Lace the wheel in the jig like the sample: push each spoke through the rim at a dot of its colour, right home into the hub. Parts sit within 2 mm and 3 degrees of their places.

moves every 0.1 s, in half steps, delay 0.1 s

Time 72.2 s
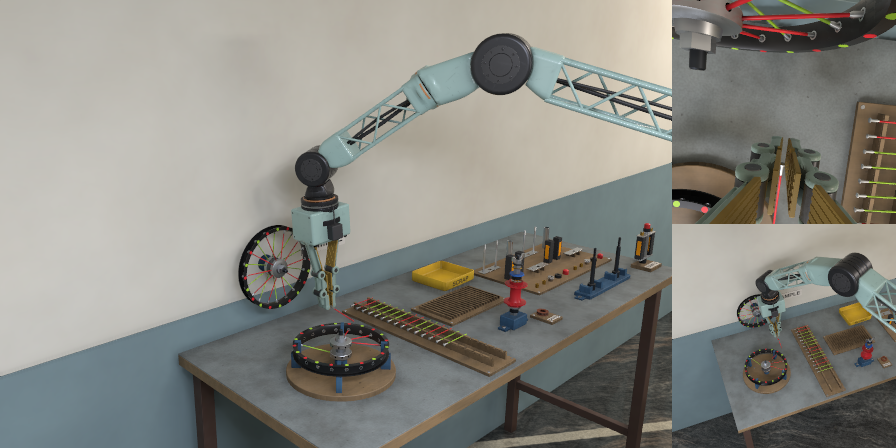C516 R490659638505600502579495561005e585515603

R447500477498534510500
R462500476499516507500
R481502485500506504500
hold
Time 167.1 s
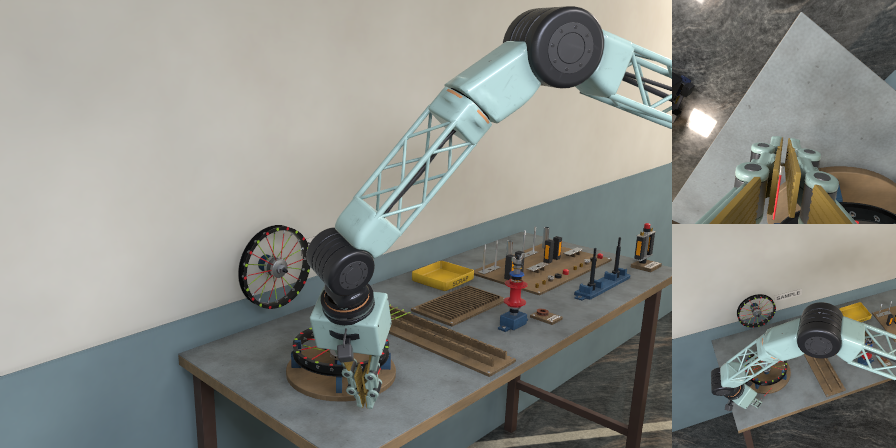C516 R510665533514592537405502531005e583508521

R419512506503484505500
R439508521501488506500
R459506524
R478502519
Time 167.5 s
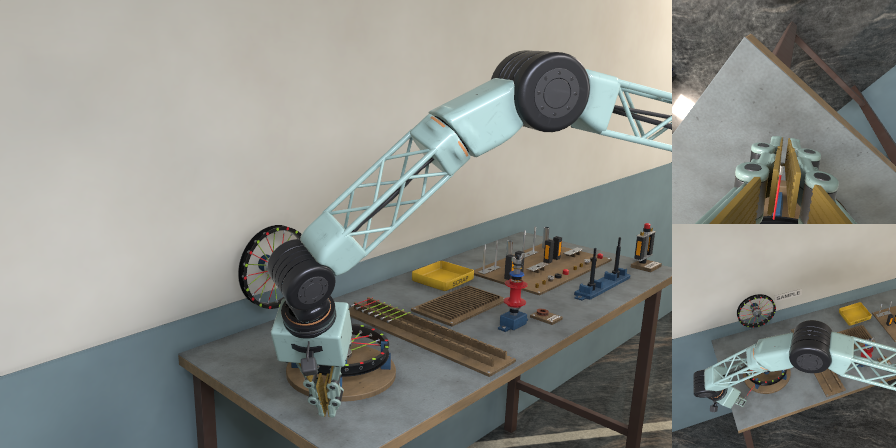C516 R493668532510591539402502521005e579522520

hold
R499500503
hold
hold
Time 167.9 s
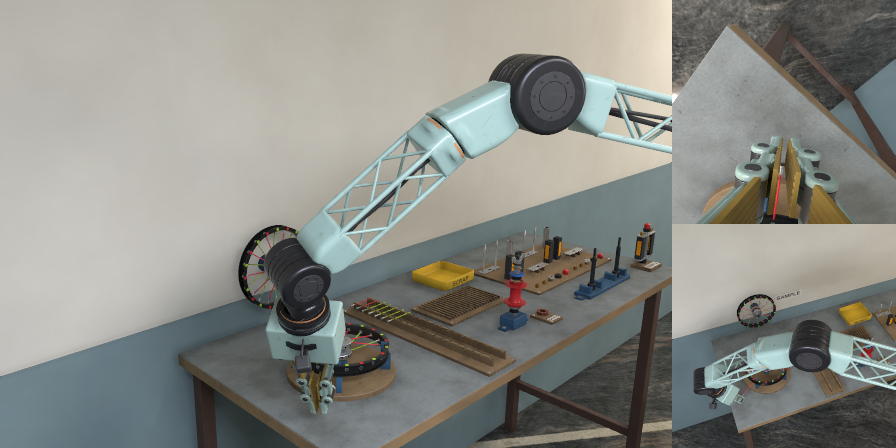C516 R491668534508592540402500520005e578523521

hold
R500500504
R501500506
R503498510
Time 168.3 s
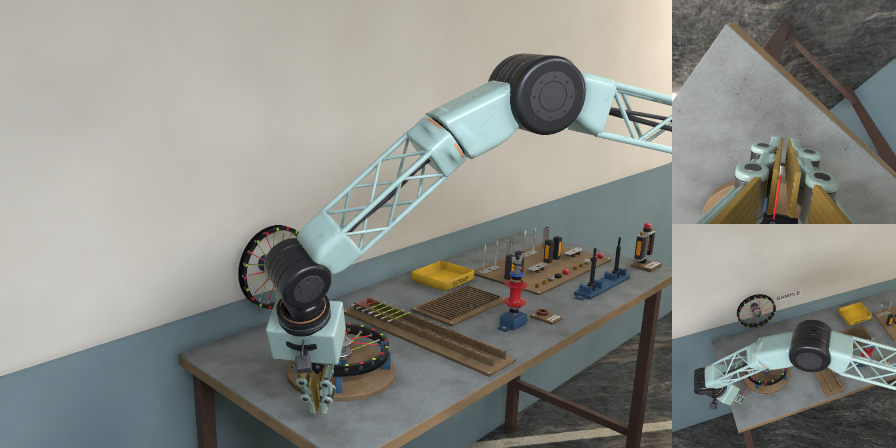C516 R491668534508591540402500520005e578523521

R502496514
R504496522
R506494530
R508494539
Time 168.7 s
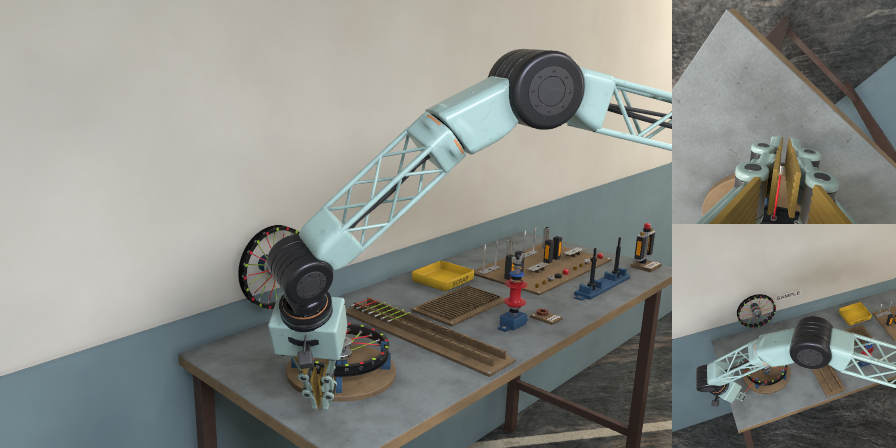C516 R491668538508591540402500520005e578521523

R509492542
R507492543
R509492542
R508494539502500499500
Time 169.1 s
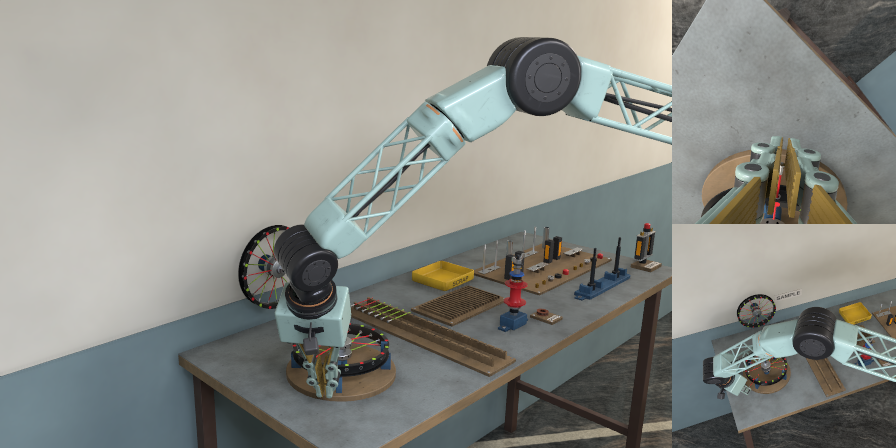C516 R493666547508592539402500520005e579516529

R506494530
R504496522
R503496516
R502498513
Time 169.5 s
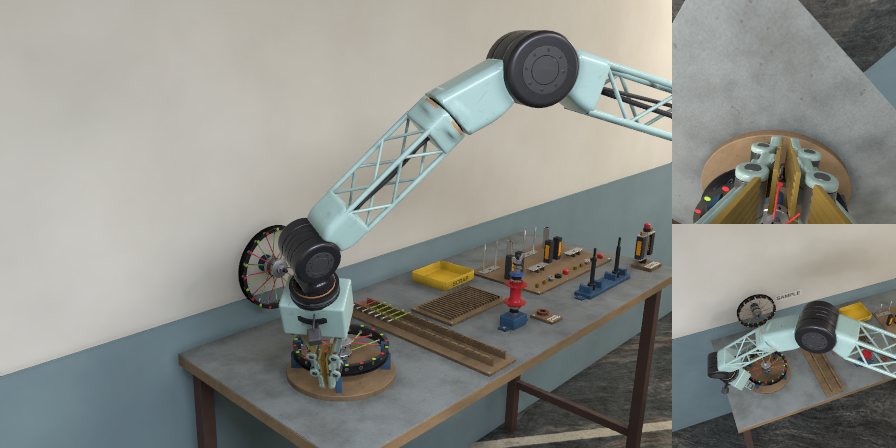C516 R494665553508591540402500520005e579514533

R503498510
R503500512
R503498512
hold
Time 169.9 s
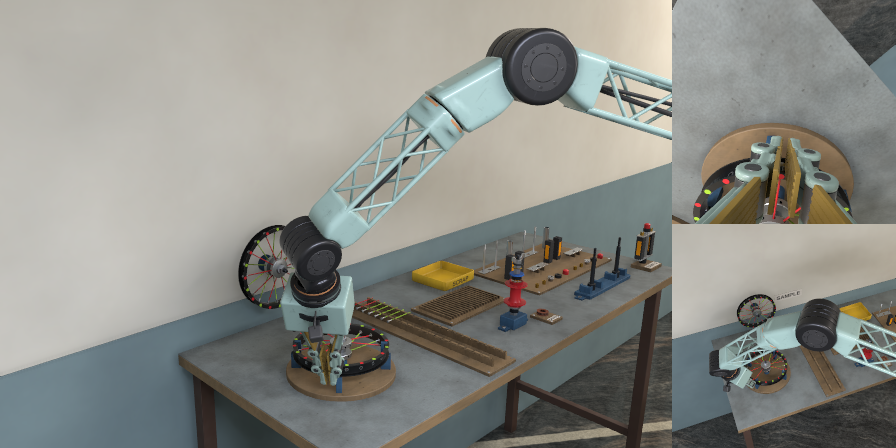C516 R495665556508591540402500520005e579513534

hold
R498500501500500500510
R498500501500500500504
hold
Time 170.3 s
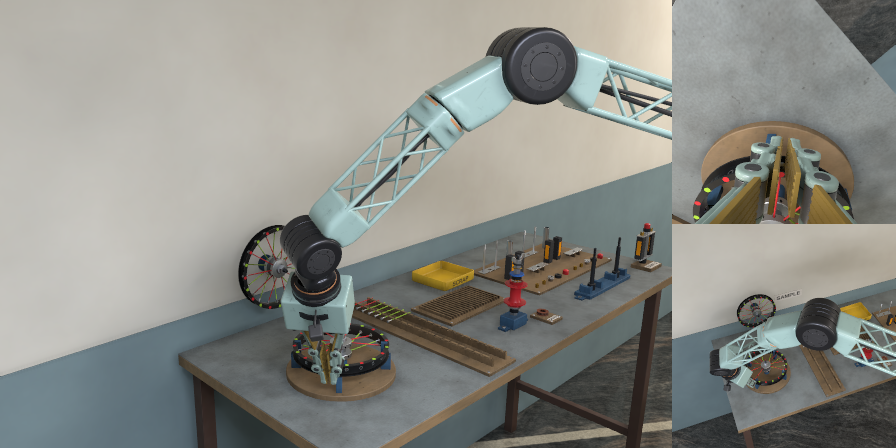C516 R495664556508591540402500520008e579513535

R503500501
R502500499
R501500493
R498502487
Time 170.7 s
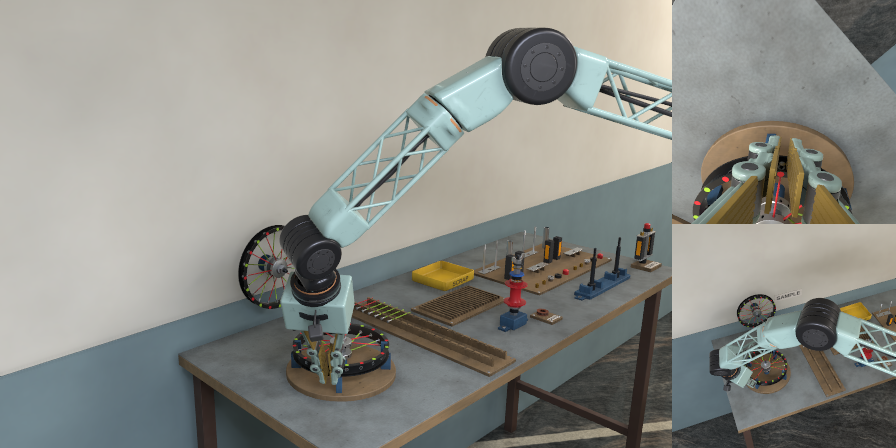C516 R495665556508591540402500520010e579513535

R497502488
hold
hold
hold
R500500500500500500490
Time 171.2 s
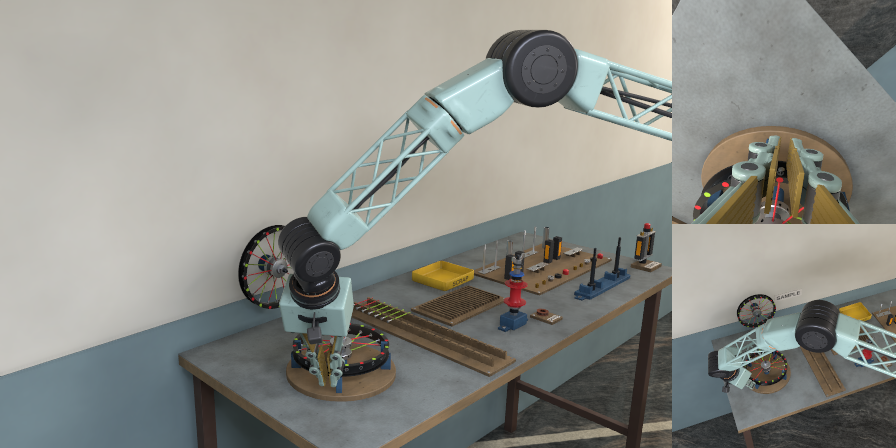C516 R495665555508591540402500520010e579514533

hold
hold
hold
R502500504
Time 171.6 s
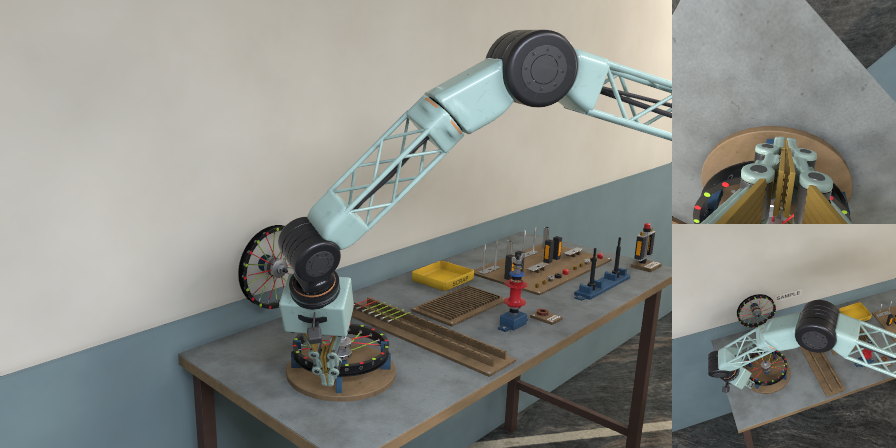C516 R495665554508591540402500520000e579514533

R503498510
R503498512
R502498508
R500500504
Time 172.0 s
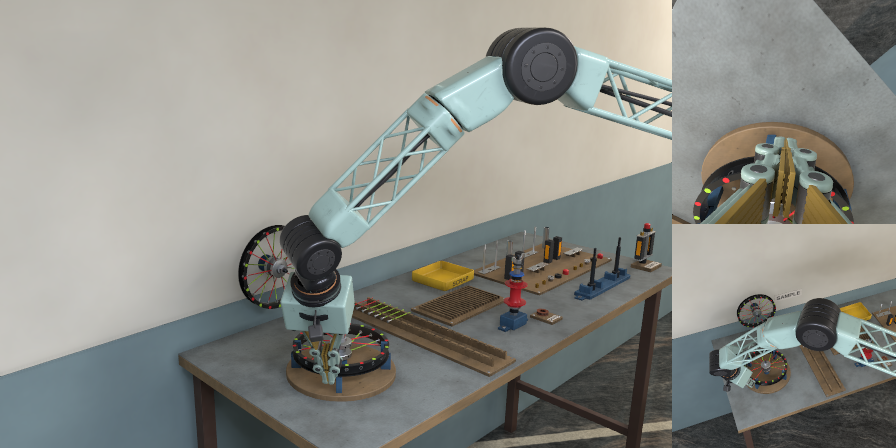C516 R495664556508591540402500520000e579513534

hold
hold
R498494492
R502484486
